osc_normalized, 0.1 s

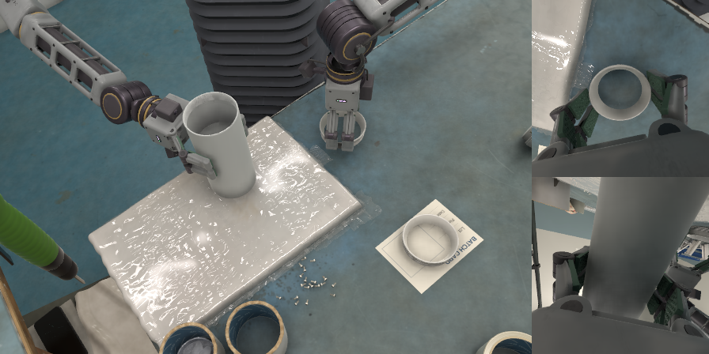R 596 28 112, 41 91 0, -91 41 1, 89. L 468 224 19, -1 0 -100, -100 8 1, 88. Camera 1044 241 742, -52 -18 -84, -14 98 -12

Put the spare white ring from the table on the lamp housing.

[0.000, 0.000, 0.000, 0.000, 0.000, 0.000, -0.41, 0.019, -0.034, 0.122, -0.003, 0.003, 0.015, -0.42]
